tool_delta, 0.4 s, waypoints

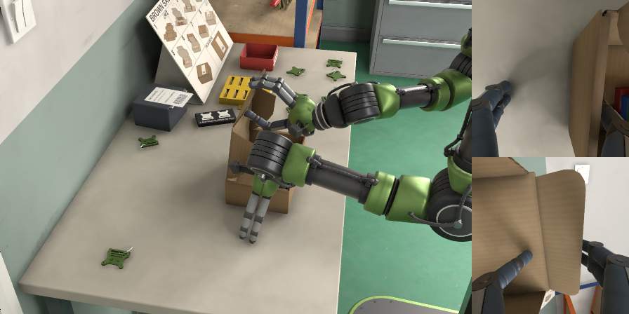R 32 656 1088, -94 -17 30, 16 -99 -5, 66, tips 0 -36 144, 12 47 146, -12 47 146. L 40 853 929, -18 98 4, 32 2 95, 126, tips 0 75 143, 12 -68 146, -12 -70 146. Base. Camera 868, -1 60 80, 100 1 0

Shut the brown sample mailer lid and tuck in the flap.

R501461483469501500489t500494501i500495500m500495500 L497497510506499500484t500480506i500499501m500502501 B500500500
